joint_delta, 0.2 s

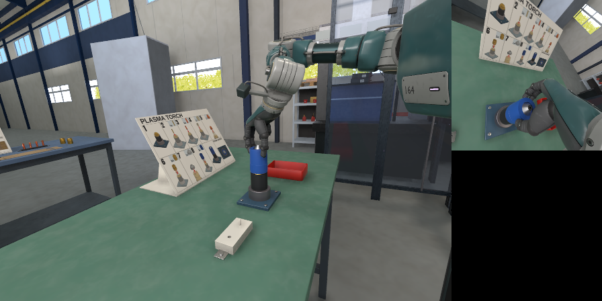R joints 100 29 -110 123 69 -104 148, 444 -83 1018, 0 1 -100, 59 -81 -1, 45, tips 16 15 125, 24 75 125, 6 76 126, -10 43 56, -22 42 51. Torso joints 763. Base. Camera 395 531 1176, 22 -94 -24, -97 -21 -6

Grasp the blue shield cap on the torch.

R546449454439630510645485t499518497i498493499m500491497r500500500l501499500 T499 B500500500
